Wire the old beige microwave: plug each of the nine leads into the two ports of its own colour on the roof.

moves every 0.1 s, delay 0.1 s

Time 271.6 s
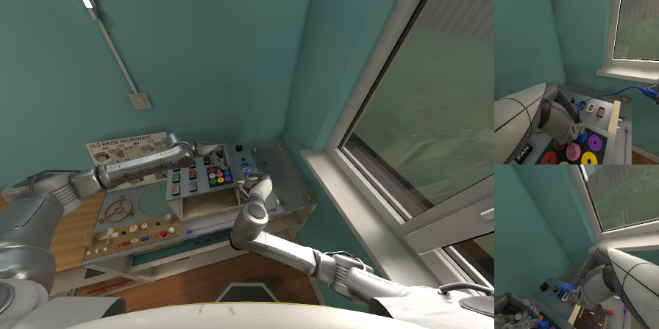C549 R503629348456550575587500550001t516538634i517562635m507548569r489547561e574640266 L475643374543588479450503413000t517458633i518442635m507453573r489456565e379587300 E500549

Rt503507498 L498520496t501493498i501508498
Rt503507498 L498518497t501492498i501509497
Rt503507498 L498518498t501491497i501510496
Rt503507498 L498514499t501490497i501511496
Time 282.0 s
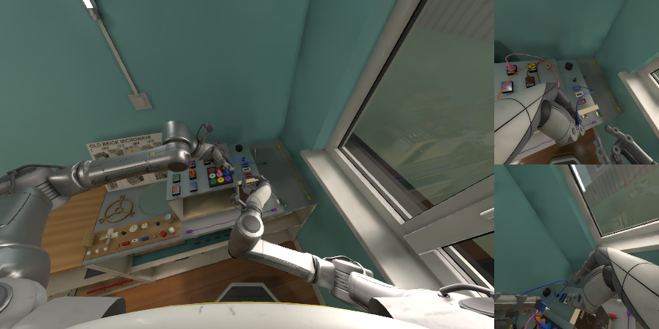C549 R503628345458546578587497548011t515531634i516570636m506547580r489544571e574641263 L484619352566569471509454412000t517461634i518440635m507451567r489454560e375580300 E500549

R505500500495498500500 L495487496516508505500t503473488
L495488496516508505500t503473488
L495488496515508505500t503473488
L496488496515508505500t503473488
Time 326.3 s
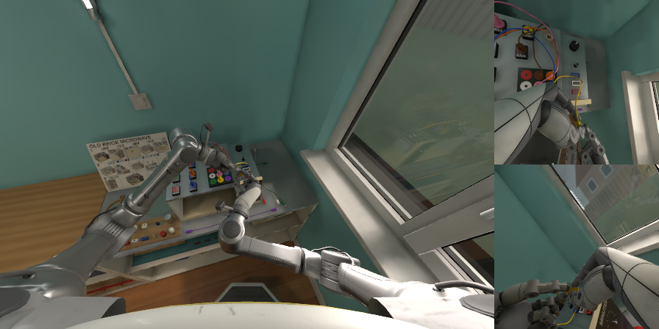C549 R495627349467522592591483537002t516536634i517559635m507549569r489546561e568640269 L491625354585541466511423437005t516465633i518434634m507453579r489456570e402621288 E500549

Rt500508498 Lt499504501i499496501
Rt500508498 Lt501498500i500501500
Rt500509498 Lt501493500i500506500
Rt500509498 Lt501493500i500507500
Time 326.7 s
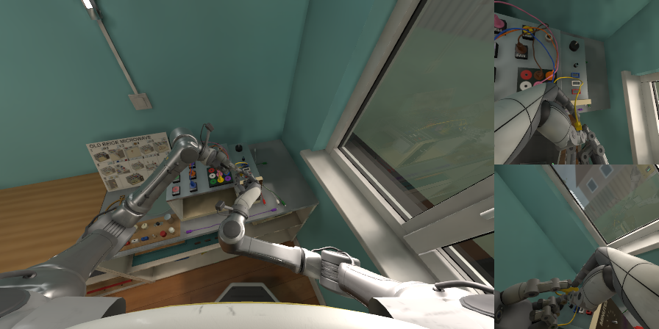C549 R495626349466522592591483538002t516535634i517559635m507549569r489546561e568640269 L492625354585541466511423437013t515470634i516429636m507453580r489456571e402621288 E500549

Rt500509498 Lt501494500i500506500
Rt500509497 Lt501495500i501507500
Rt500509497 Lt501495500
Rt500509497 Lt500497499i500504499
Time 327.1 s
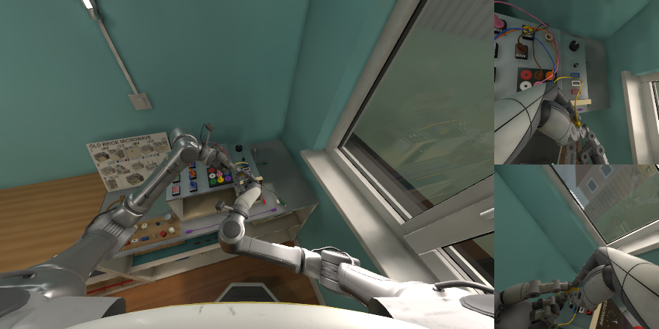C549 R495626349466522592591483538002t516536635i517559635m507549569r489546561e568640269 L492625354585541466511423437002t516463635i517437636m507453580r489456571e402621288 E500549

Rt500508498 Lt501487495i502513494m500500498r500500498
Rt499508498 Lt502478491i504522490m500500496r500500497
Rt499508498 Lt503474489i505523489r500500497
Rt500509498 Lt503471487i505526487m500500497r500500497
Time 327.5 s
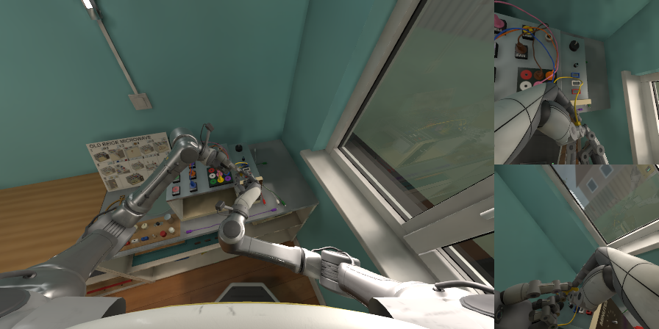C549 R495626349466522592591483538003t516535634i517559635m507549569r489546561e568640269 L492625354585541465511423437000t517462634i517439635m507453578r489456569e402621288 E500549

Rt500509498 Lt503471487i505527487m500500497r500500497
Rt499509498 Lt503472487m500500497r500500497
Rt499509497 Lt503472487m500500497r500500497
Rt499509497 Lt503472487i505527486m500500497r500499497
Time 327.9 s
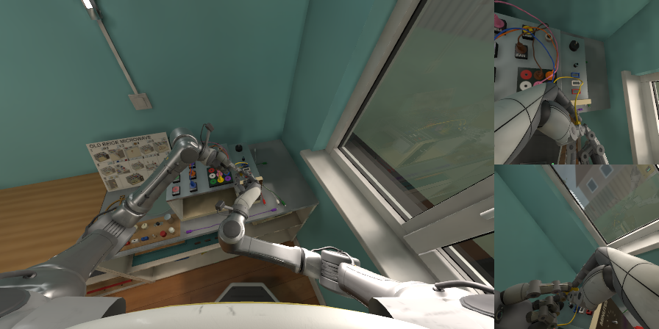C549 R495626349466522592591483537002t516535635i517559635m507549569r489546561e568640269 L492625354585541465511423437000t517461634i518439635m507453574r489456565e402621288 E500549

Rt499509497 Lt503472488m500500497r500499497
Rt499509498 Lt503472488m500500497
Rt500507498i501494498 Lt503472488m500500497r500499498
Rt500503499i501498499 Lt503472488m500499497
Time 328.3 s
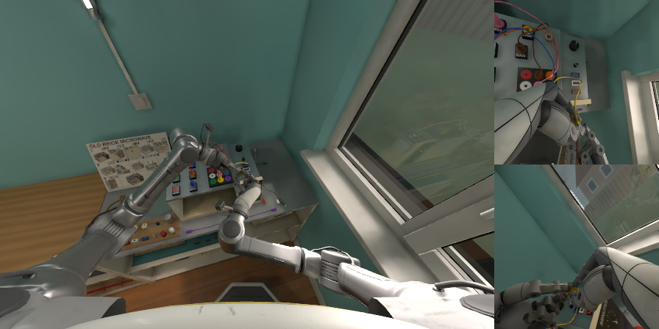C549 R495626349466522592591483537003t516535635i517559635m507549569r489546561e568640269 L492625354585541466511423437000t517461634i517439635m507453571r489455562e402621288 E500549

Rt500499500i500501500 Lt503472488r500499499
Lt503472488r500499499
Rt500499500 Lt503472488
Rt500499500i500501500 Lt503472488
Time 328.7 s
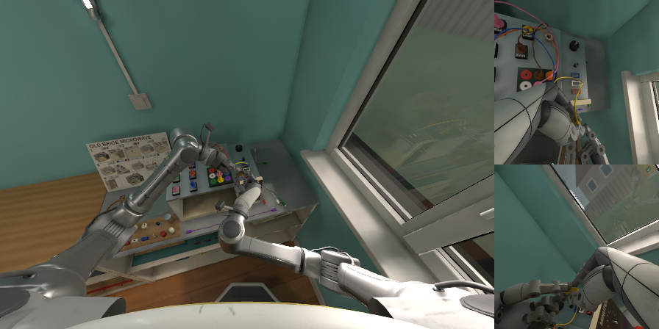C549 R495626349466522592591483538005t516534635i518561636m507549569r489546561e568640269 L492625354585541466511423437000t517461634i517439635m507451568r489454560e402621288 E500549

Rt500497500i500503500 Lt503472488
Rt499495500i498509500m500500502r500499502 Lt503472488
Rt500497500i499508500m500497505r500499505 Lt503472488
Rt500499500m500499504r500499506 Lt503472488
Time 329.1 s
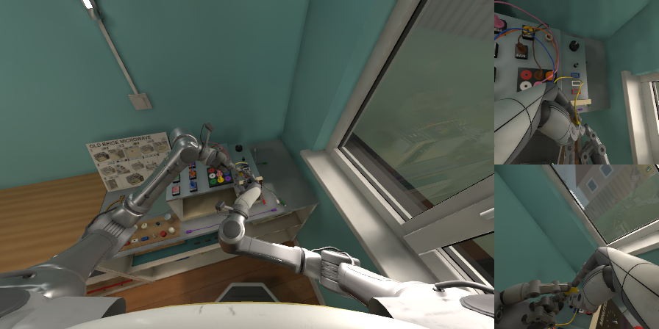C549 R495626349466522592591483538012t515530635i516568635m507548571r489545563e568640269 L492625354585541466511423437000t517461634i517439635m507451568r489454560e402621288 E500549

Rt501502500m500497505r500499506 Lt503472488
Rm500498504r500499505 Lt503472488
Rm499498504r500499504 Lt503472488
R501499498m499500502 Lt503472488
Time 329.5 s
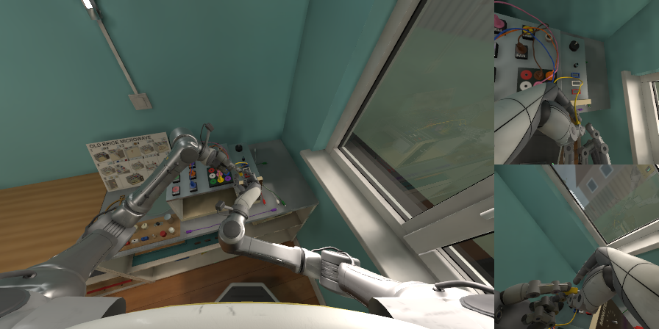C549 R495626349466522592591483538010t515531635i517570636m507545576r489544570e568640269 L492625354585541466511423437000t517461634i517439635m507451568r489454560e402621288 E500549

R501499497m500501502 Lt503472488
R503498493m500501502 Lt503472488
R505497489 L500499498501500500500t503472488
R507497488497500500500m500501502e507501496 L496498497503502502500t503472488
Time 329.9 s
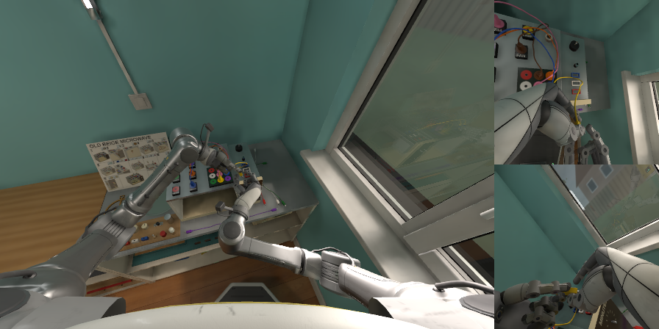C549 R496626346466522592591483538010t515532635i517570636m507546579r489544571e569640267 L491625354585541466511424436000t517461634i517439635m507451568r489454560e402621288 E500549

R509498489494499500500 L491496496506503503500t503472488
R511500494490497501500 L488493496510505504500t503472488
R513502499486495501500 L487491495513507506500t503472488
R514503502484495501500e508502490 L490489496515508507500t503472488
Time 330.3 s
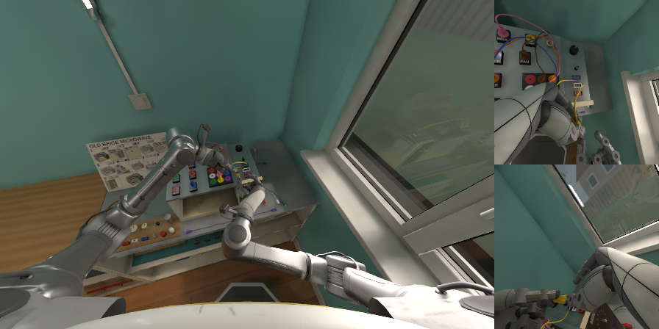C549 R500626344463532587590488542010t515532635i517570636m507546580r489544571e573641265 L487624353581549466511431428000t517461634i517439635m507451568r489454560e397619287 E500549

R513503502485495501500e501505486 L494488497515507506500t503472488
R510502501488496501500e499504489 L496488497515507506500t503472488
R507501500492498501500 L496488497515508507500t503472488
R503500500496499500500 L496488497515508507500t503472488
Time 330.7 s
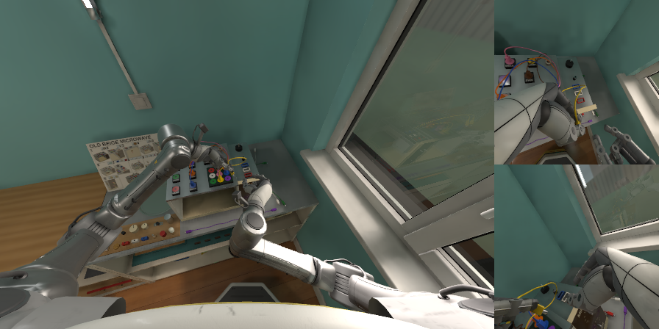C549 R504628345457548576587499550010t515532635i517570636m507546580r489544571e573642261 L483620352571563470508450414000t517461634i517439635m507451568r489454560e392615288 E500549

L497488497514508506500t503472488
R501499499 L497488497514508506500t503472488
L497487497515508506500t503472488
L497487496515507506500t503472488
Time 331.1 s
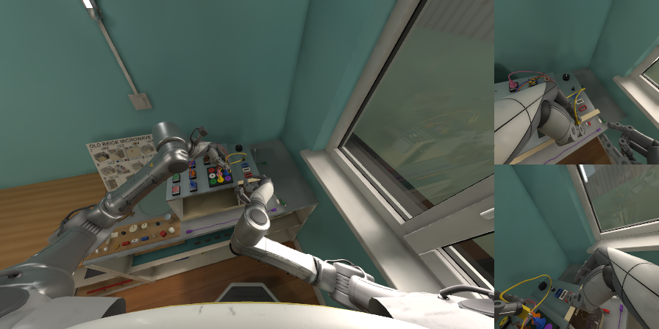C549 R504629345457550575586500550010t515532635i517570636m507546580r489544571e573642261 L481616352561576477501471404000t517461634i517439635m507451568r489454560e389612288 E500549

L497488496515507506500t503472488
L497489497514507506500t503470487i505529486
L497490497513507506500t503470487
L498492497510506505500t503470487
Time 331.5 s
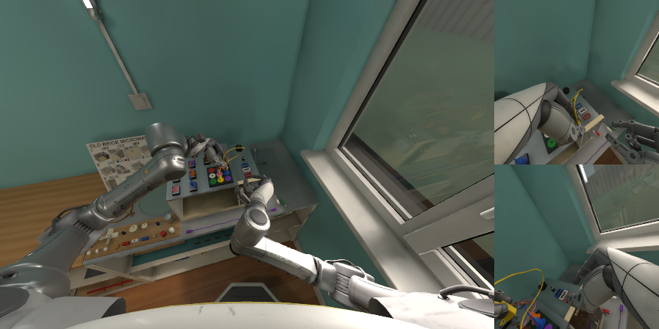C549 R504629345457550575587500550010t515532635i517570636m507546580r489544571e573642261 L479611351552585489492491401000t517461634i518439635m507451568r489454560e386610288 E500549

L499494498507504503500t503470487
Lt503470487i504530485
Lt503471487
Lt503471487
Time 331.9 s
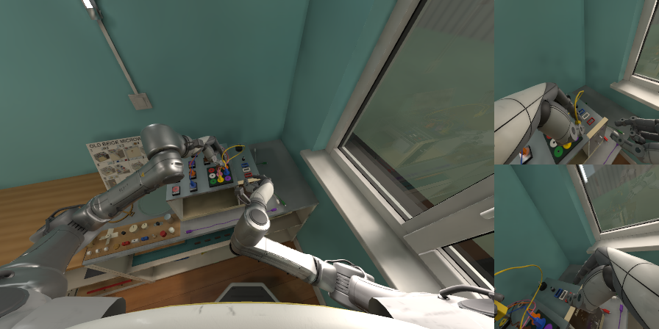C549 R504629345457550575587500550010t515532635i517570636m507546580r489544571e573642261 L478610351548587494488500401000t517460634i519439635m507452568r489454560e384609287 E500549

Lt503471488i504529486
Lt503472488i505529486
Lt503472488
Lt503472489i504528487
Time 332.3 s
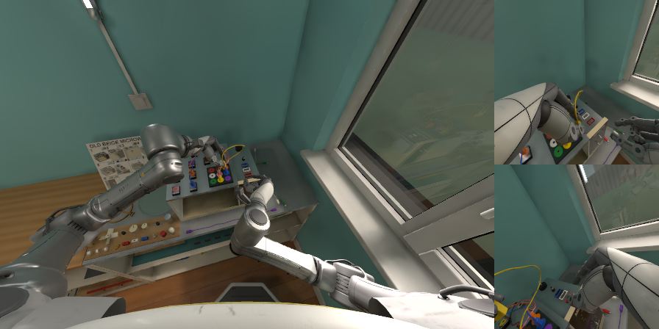C549 R504629345457550575587500550010t515532635i517570636m507546580r489544571e573642261 L478610351548587493488499401000t517461634i518439635m507452568r489454560e384609287 E500549

Lt503473489i505527487
Lt503474489i505527488
Lt503475490i504525489
Lt502477491i503523490
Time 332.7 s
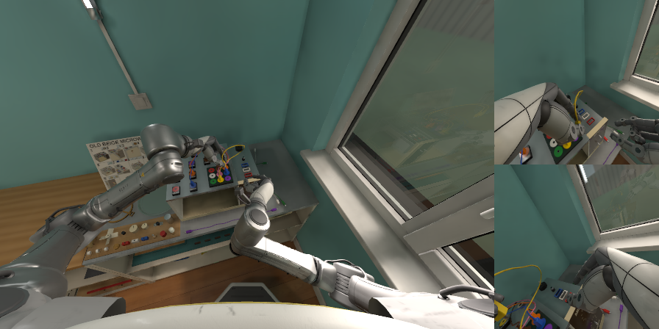C549 R504629345457550575587500550010t515532635i517570636m507546580r489544571e573642261 L478610351548587493488499401000t517461634i518439636m507452568r489454560e384609287 E500549

Lt502479492i504522491
Lt502480493i503521491
Lt502481494i501520492
Lt502481493
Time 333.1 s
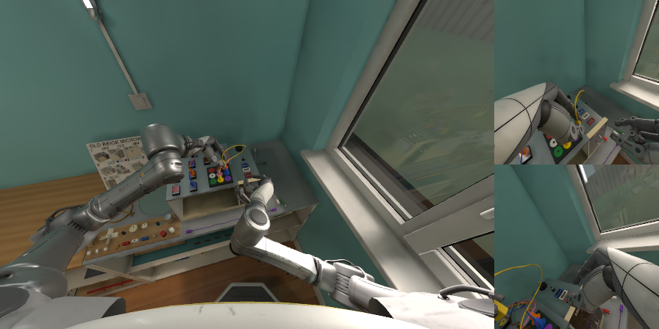C549 R504629345457550575587500550010t515532635i517570636m507546580r489544571e573642261 L478610351548587493488499401000t517461634i517439636m507452568r489454560e384609287 E500549

Lt502482494
Lt502483494i502518493
Lt502484495i502517494
Lt502485495i502516494
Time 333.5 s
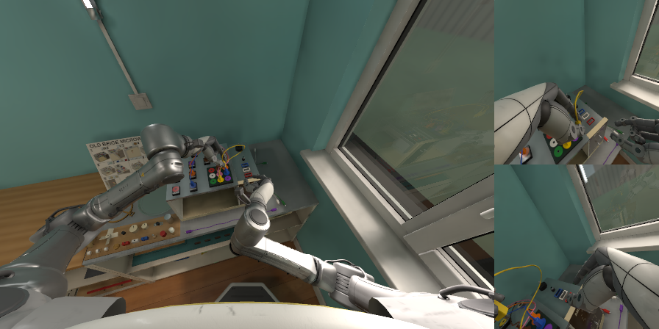C549 R504629345457550575587500550010t515532635i517570636m507546580r489544571e573642261 L478610351548587493488499401000t517461634i518438636m507452568r489454560e384609287 E500549

Lt501486496i502515495
Lt501487496i501514495
Lt501489497i501512496
Lt501490497i502511497
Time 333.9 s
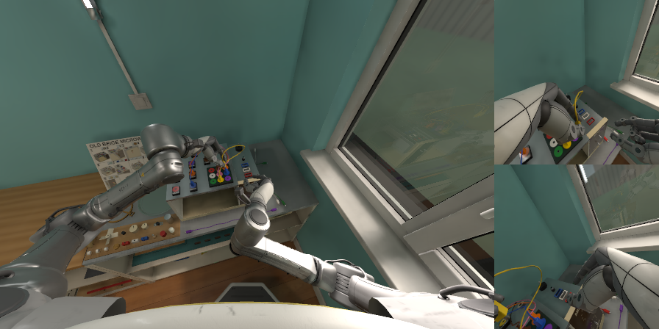C549 R504629345457550575587500550010t515532635i517570636m507546580r489544571e573642261 L478610351548587493488499401000t517461635i517438636m507452568r489454560e384609287 E500549

Lt501491497i502510497
Lt501492498i501508498m500500501r500500501
Lt501493499m500500502r500501502
Lt501494499i501506498m500501504r500501503
